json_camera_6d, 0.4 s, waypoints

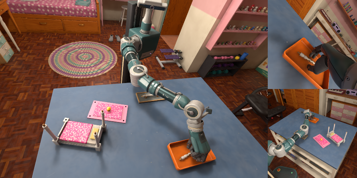R 279 298 586, -18 75 63, 44 64 -64, 30, tips 15 22 124, 24 67 126, 7 68 126, -10 41 62, -22 40 57. Base. Camera 611, 13 -68 -72
{"arm": {"position": [0.279, 0.298, 0.586], "rotation": [0.882, -0.165, 0.441, 0.437, 0.635, -0.637], "gripper": 0.030, "thumb": [0.015, 0.022, 0.124], "index": [0.024, 0.067, 0.126], "middle": [0.007, 0.068, 0.126], "ring": [-0.010, 0.041, 0.062], "little": [-0.022, 0.040, 0.057]}, "base": [0.000, 0.000, 0.000]}

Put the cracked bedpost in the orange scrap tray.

{"arm": {"position": [0.283, 0.266, 0.556], "rotation": [0.887, -0.171, 0.430, 0.433, 0.634, -0.641], "gripper": 0.027, "thumb": [0.015, 0.025, 0.125], "index": [0.024, 0.067, 0.126], "middle": [0.007, 0.068, 0.126], "ring": [-0.010, 0.041, 0.065], "little": [-0.022, 0.040, 0.059]}, "base": [0.000, 0.000, 0.000]}
